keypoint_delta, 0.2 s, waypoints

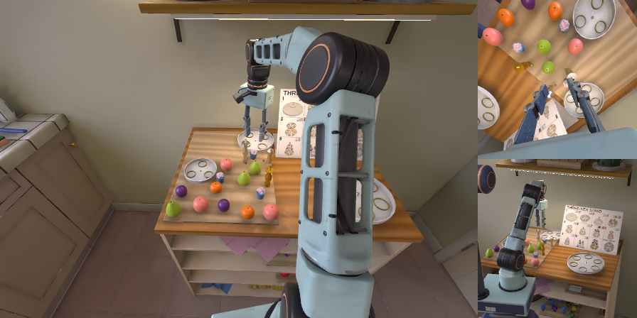R 60 435 626, 1 100 -1, -83 1 56, 49. Base. Camera 619, 0 67 74, 100 0 0

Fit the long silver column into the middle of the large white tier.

R474503522501500504499500500
